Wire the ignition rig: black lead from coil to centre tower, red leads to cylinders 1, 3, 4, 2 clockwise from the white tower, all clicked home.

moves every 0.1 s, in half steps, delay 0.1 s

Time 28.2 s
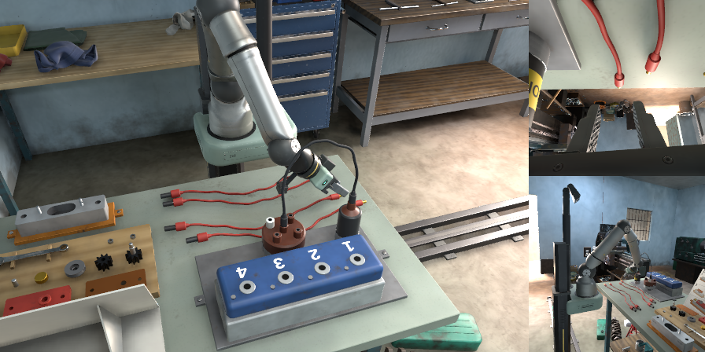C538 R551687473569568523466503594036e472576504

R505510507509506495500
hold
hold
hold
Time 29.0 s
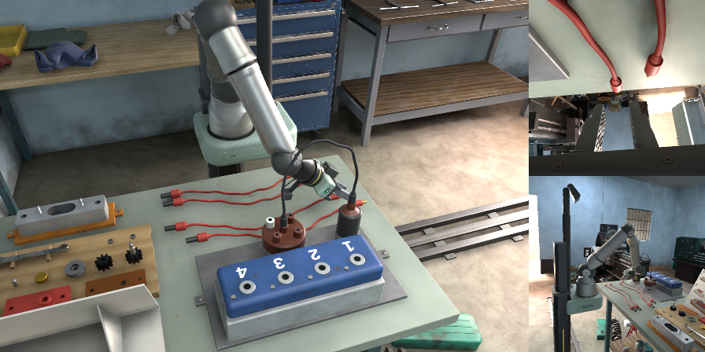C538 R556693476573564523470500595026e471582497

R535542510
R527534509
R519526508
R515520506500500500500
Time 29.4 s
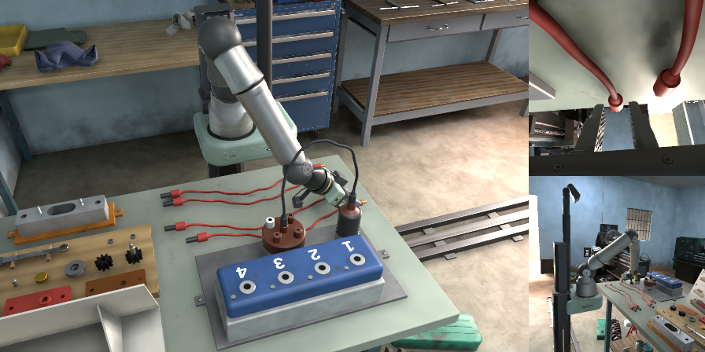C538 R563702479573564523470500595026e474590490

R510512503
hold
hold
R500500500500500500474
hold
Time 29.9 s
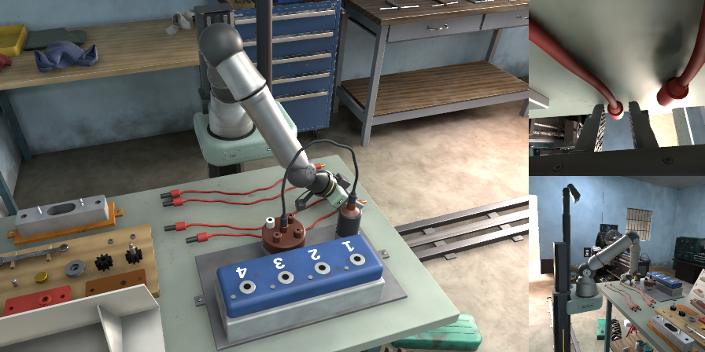C538 R565704479573564523470501595026e474593487

hold
hold
R498496500
R492480497496496503500
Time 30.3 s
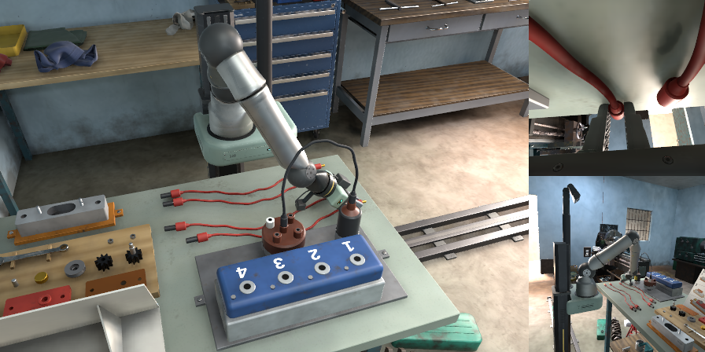C538 R565704479573564523470500595015e474593487

R486460496489492507500
R480438496482486512500
R471422490478484517500
R461408487471480521500
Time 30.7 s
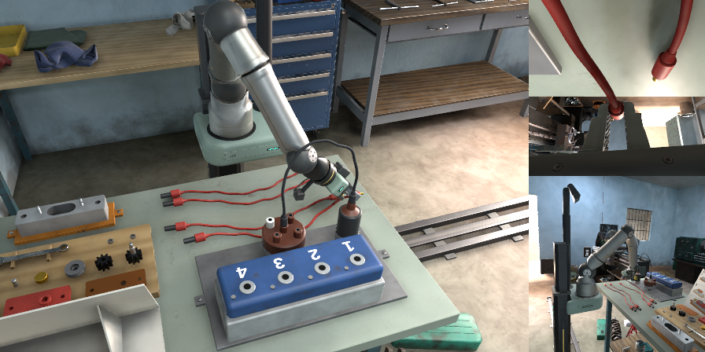C538 R561693478567571522462508592015e477583496

R449404486467474524500
R438418482462470530500
R432436477460470531500
R427456473458470531500
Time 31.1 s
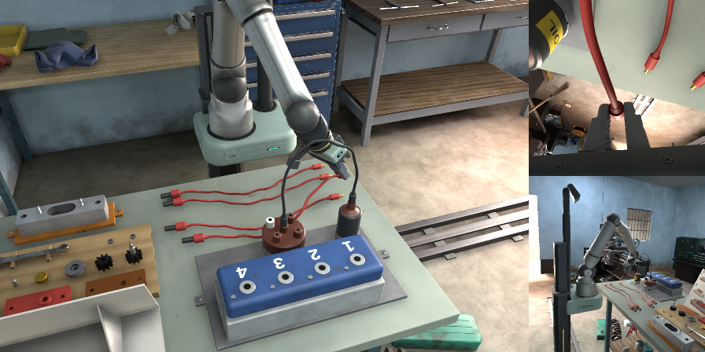C538 R549675474548587512442522579015e480566521

R423472472458470531500
R423482472458470531500
R423486470458470531500
R423484470458468531500
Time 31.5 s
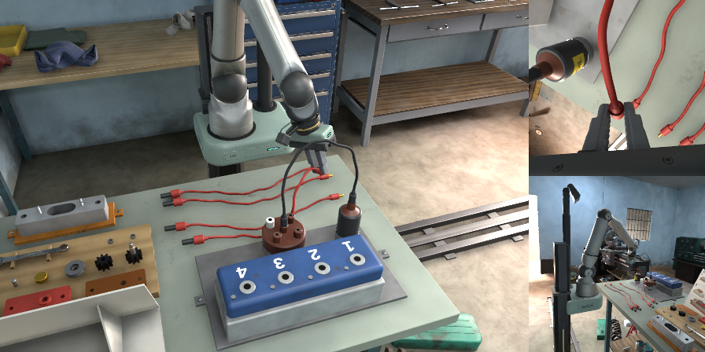C538 R533668469527596491421528555015e479560536

R421484470458468531500
R423482470458470529500
R425482470458470529500
R426482467458470531500
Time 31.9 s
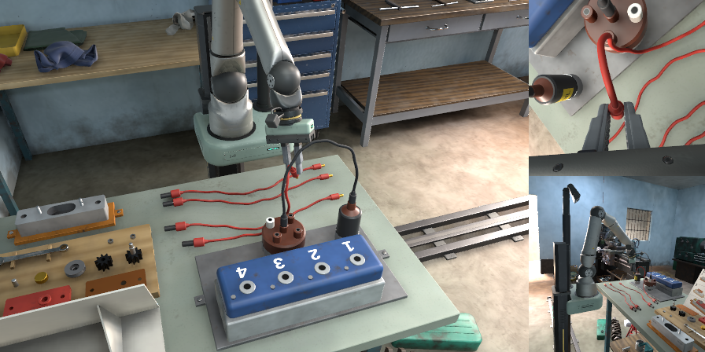C538 R516664462511593465406521526015e476558547

R431486457460472531500
R451498437467478524500
R474510418476482517500
R489520414482486512500
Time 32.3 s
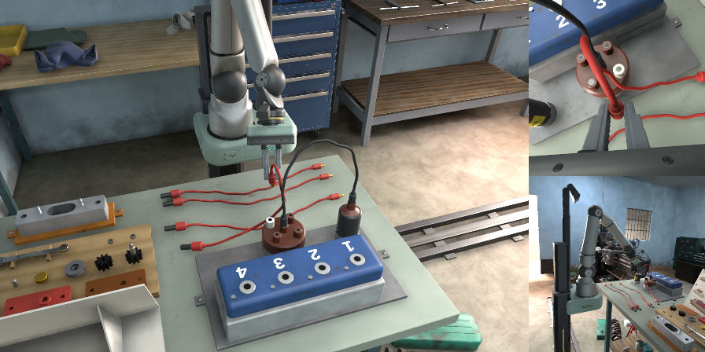C538 R503663451503582442400505503015e475557551

R498522423487492508500
R499522439491496505500
R501520458
R501512478
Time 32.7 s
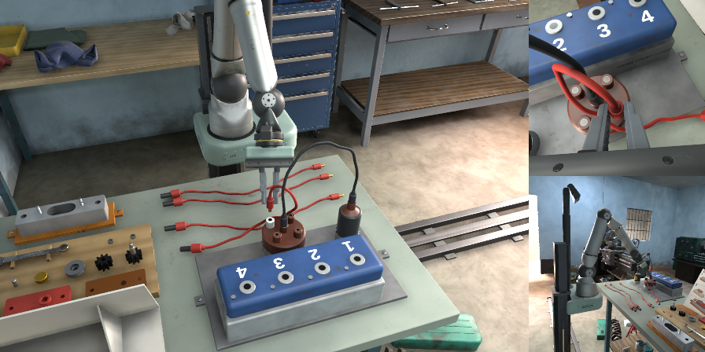C538 R502668435502577436400500497015e479560536

hold
hold
hold
R500502500
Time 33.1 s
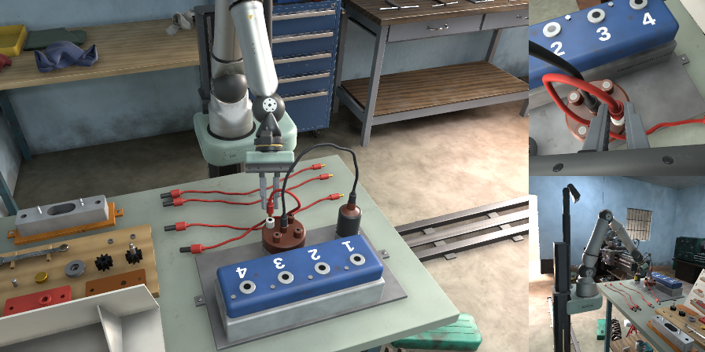C538 R502669434502577436400500497015e480561533

hold
hold
hold
hold
hold
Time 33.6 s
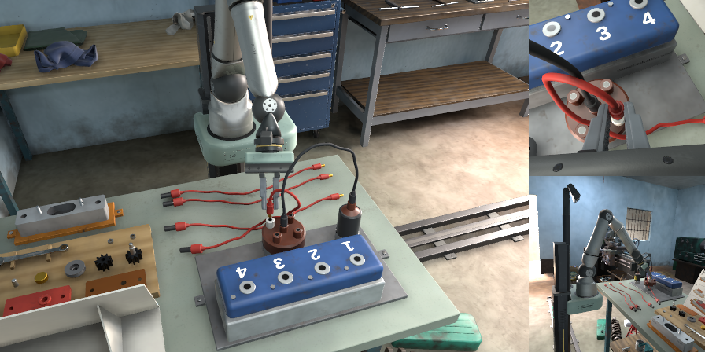C538 R502669434502577436400500497015e480561533

hold
R502506500
R502512502
R502518502
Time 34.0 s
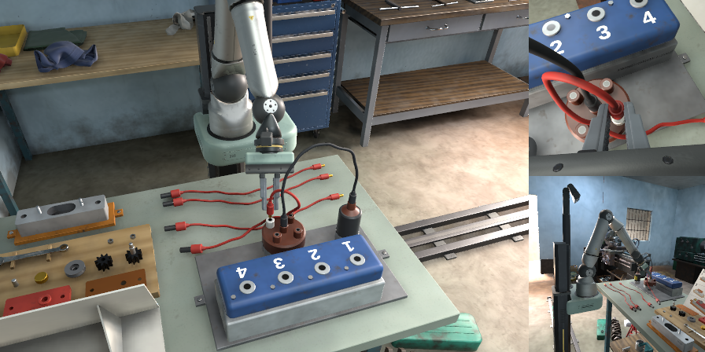C538 R503670434502577436400500497015e480561533

R500518500
R498520498
R500524500
R500526500
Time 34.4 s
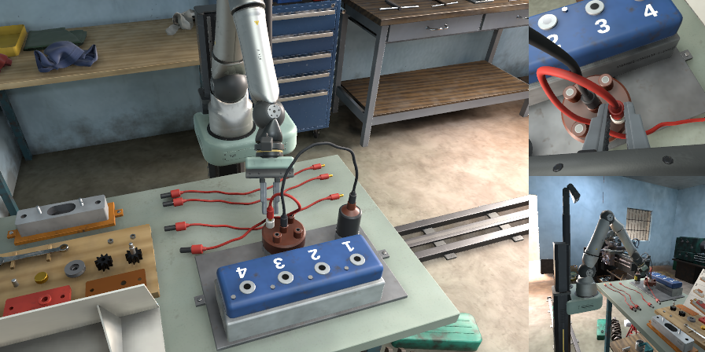C538 R502674434502576436400500497015e482562531

R500526500
hold
hold
R500506500
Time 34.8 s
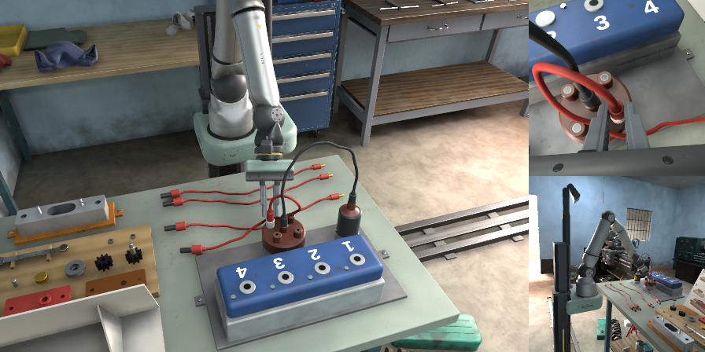C538 R502675434502576435400500497015e481563529

R500498500
R500496500
hold
hold
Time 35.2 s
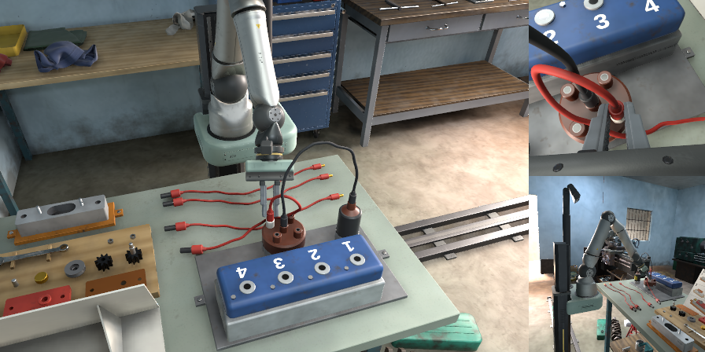C538 R502675434502577436400500497015e482563529

R500496500500500500515
hold
hold
hold
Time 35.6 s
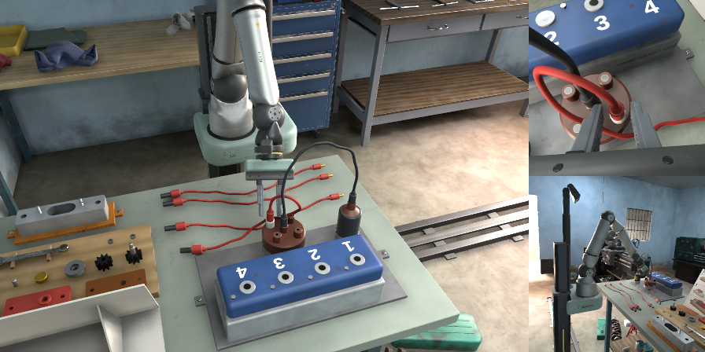C538 R502674434502577436400500497030e482563530

R500498502
R500482514
R500466530500500502500
R498448552497498510500
R493442570498494520500
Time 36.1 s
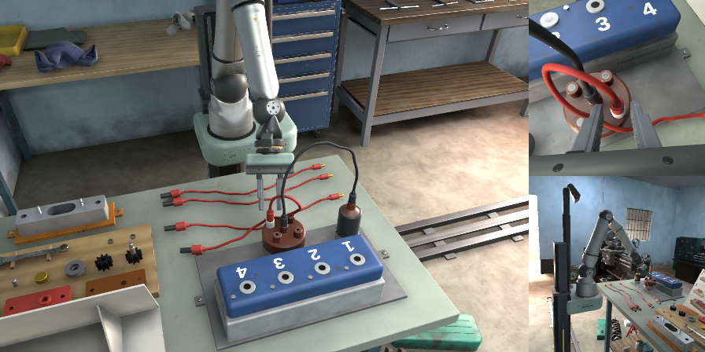C538 R502671437501577436400499497030e481561535

R488460595504486535500
R477488606508478547500
R448526576514472548500
R419558538519470541500
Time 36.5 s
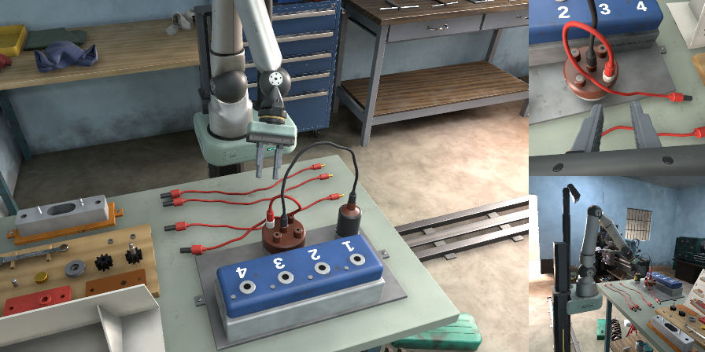C538 R500662457489576436404475487030e475557554

R402576508522472533500
R402578498521474527500
R404578494522474517500
R408576493526474505500
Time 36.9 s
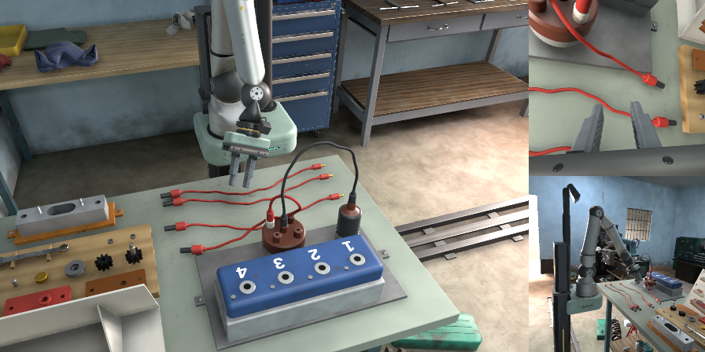C538 R480677461482581445419456462030e475558547

R416566494522476505500
R430554495515480510500
R450538498509486511500
R468524498505490509500
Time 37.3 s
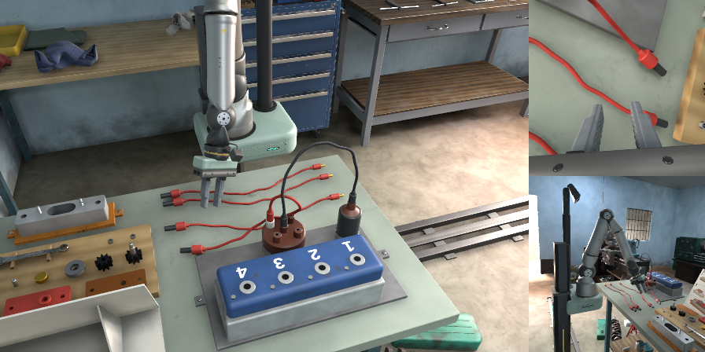C538 R462691460486588456431459441030e473561531

R484512498
hold
hold
hold
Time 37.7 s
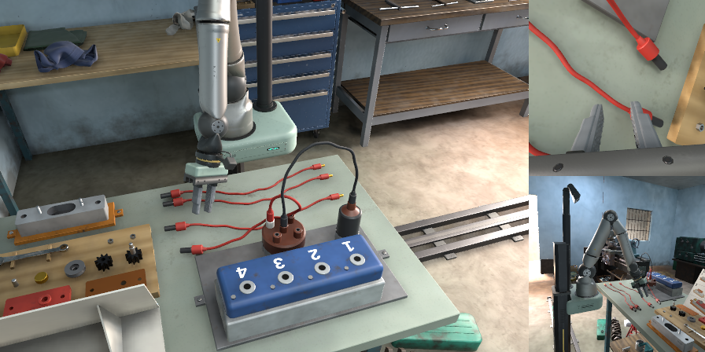C538 R457695459484589457435458437030e470563527

hold
R500500496503492506513
R503498492508486513500
R505496489510484515500
R505496489508484515500
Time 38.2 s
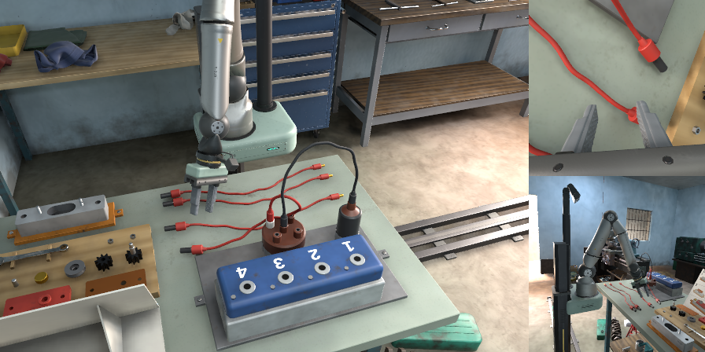C538 R457695458482589459440457432043e475563526

R501496490508486515500
R501496490508486515500
R503496488512482518500
R506494481517472526500
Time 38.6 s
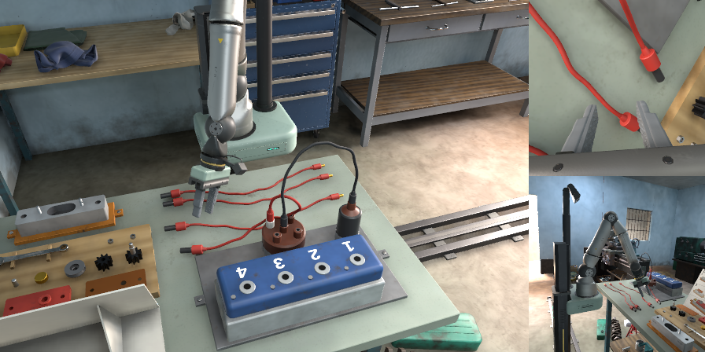C538 R458694456476589462454455423043e478564525

R507492475522462535500
R509492473523458539500
R509492473523460539500
R510490471523460539500
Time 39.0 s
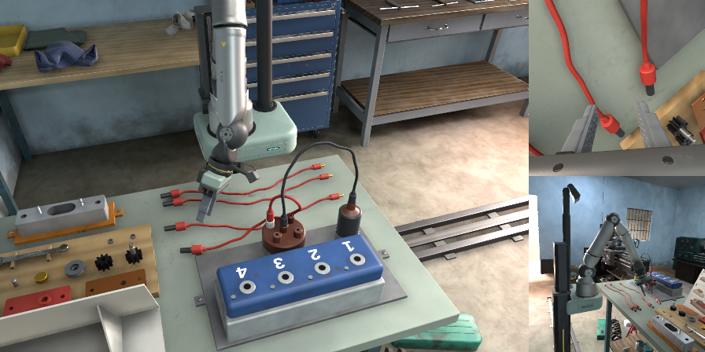C538 R460692451464588468486461409043e478566521

R508488471523460539500
R508488471524460537500
R510490471522462535500
R507492473518466532500
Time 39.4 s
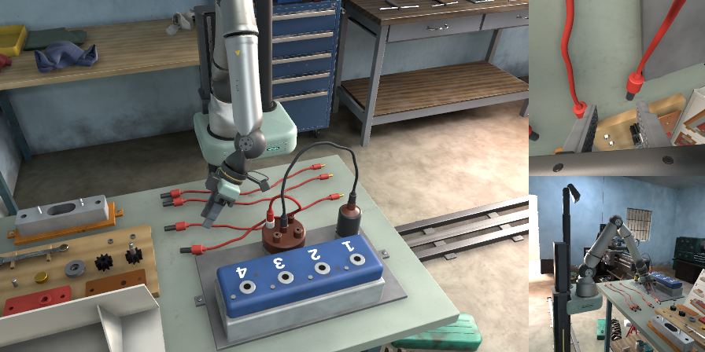C538 R462690445449580470524480405043e482570515

R507492479513474526500
R504494486510482517500
R503496492507488511500
hold
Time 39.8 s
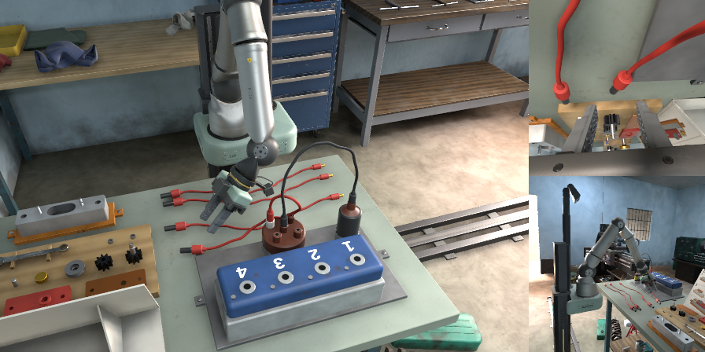C538 R463688440440573467546498411043e485572511

hold
hold
R491514493
R484530486
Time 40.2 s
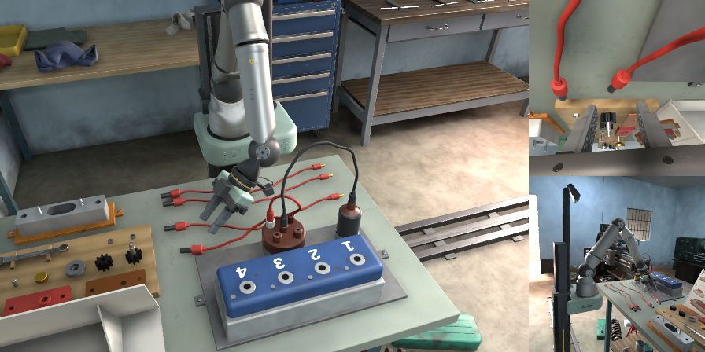C538 R463688440439572467548500412043e486573511

R480538481
R480540483
R482536486
R483528488
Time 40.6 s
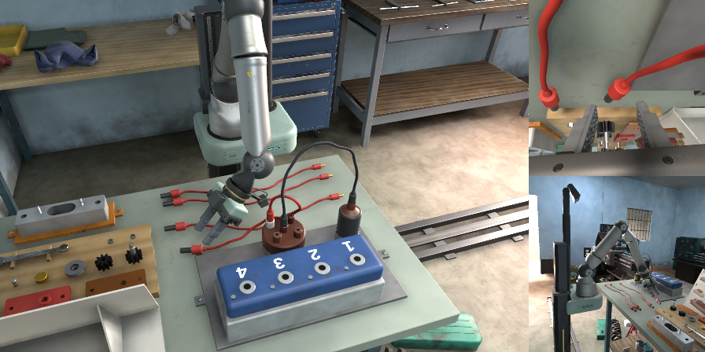C538 R459696436439572467548500412043e487577504

R487522492
R489520495
R492512503
R492504513500500502500
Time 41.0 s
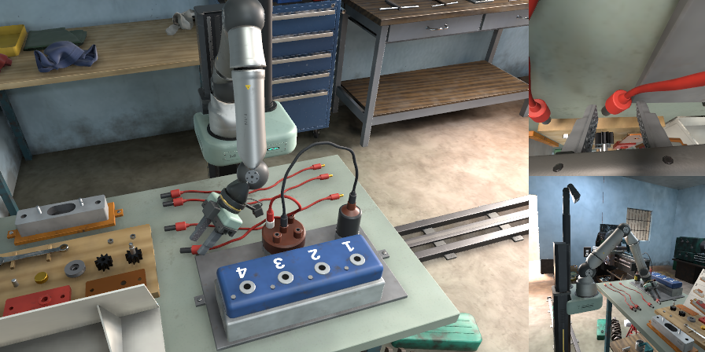C538 R456701434439572467548500412043e487581500

R494500519
R496500518
R497504510
R500508502
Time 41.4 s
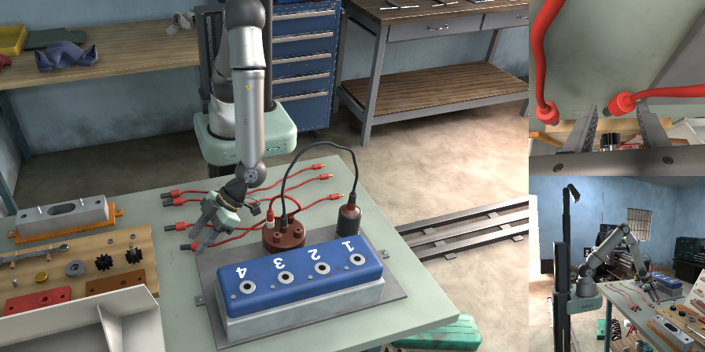C538 R455702437439572467548500412043e487580501

R500512498
R500510496
R500506498
hold
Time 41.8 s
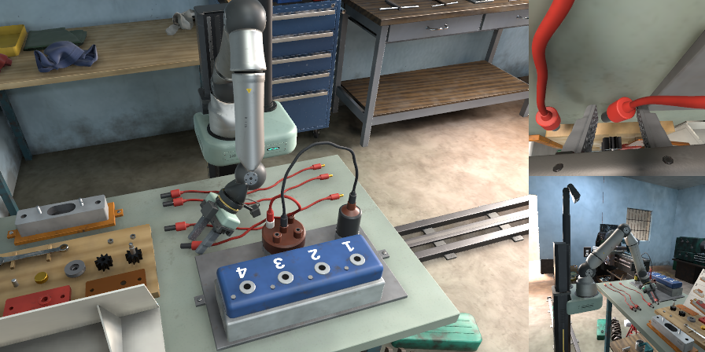C538 R455704437439572467548500412043e488582500

hold
hold
R504500500
R508500501
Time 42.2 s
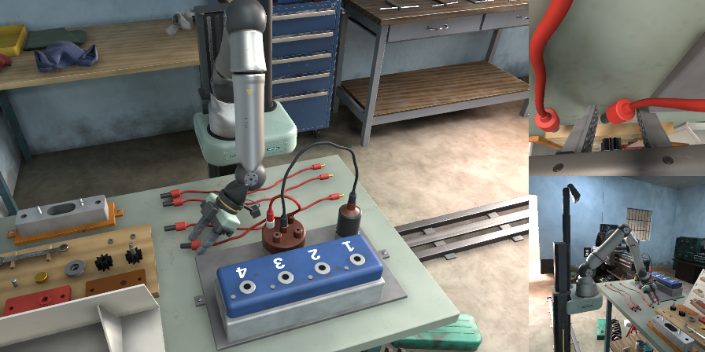C538 R455704437439572467548500412043e488582499

hold
R502500500
hold
hold
R500500500500512500493
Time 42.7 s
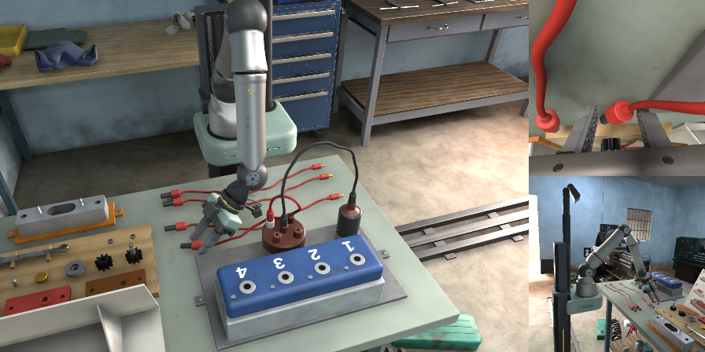C538 R456704438439572467548500412043e488582500

R500500500500524500500
R500500498500528500500
R498500500500526500500
R500502502500514500500
